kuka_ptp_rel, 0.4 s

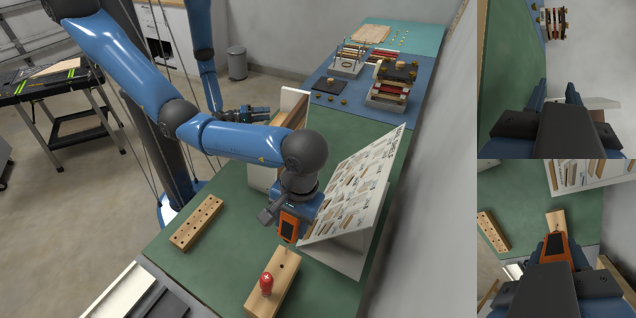R joints 4 48 59 0 -108 -92, 685 -256 1056, -1 0 -100, 100 -2 -1, 46. L joints -42 -32 87 -98 -81 -157, 315 299 899, 80 59 2, 12 -20 97, 40. Torso joints 772. Base. Camera 779 -545 1557, -44 56 -70, 83 56 -7

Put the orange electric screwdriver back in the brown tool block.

R: PTP_REL {A1 1.05, A2 -1.08, A3 0.42, A4 0.30, A5 1.32, A6 -1.97}
R: GRIP(36.7)
L: PTP_REL {A1 -0.29, A2 -0.07, A3 0.06, A4 0.14, A5 -0.25, A6 0.02}
